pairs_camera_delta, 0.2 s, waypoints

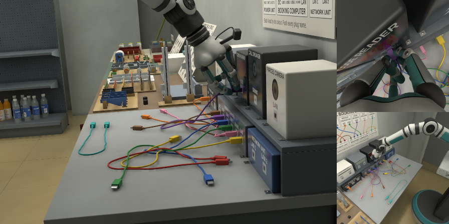R 174 -73 1262, 58 78 22, -81 58 7, 29, tips 0 28 100, 14 -5 148, 9 17 149, -9 17 150, -14 -4 148. Base. Camera 379, -7 -97 -23

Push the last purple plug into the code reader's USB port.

position x=+9 y=-2 z=+0 rotation rx=+0.2 ry=+0.2 rz=-1.0 grip=+7 thumb thumb_x=+0 thumb_y=+0 thumb_z=+0 index index_x=+5 index_y=-3 index_z=+0 middle middle_x=+4 middle_y=+3 middle_z=+0 ring ring_x=-5 ring_y=+2 ring_z=+0 little little_x=-5 little_y=-5 little_z=+0 | base forward=+0 left=+0 turn_left=+0.0
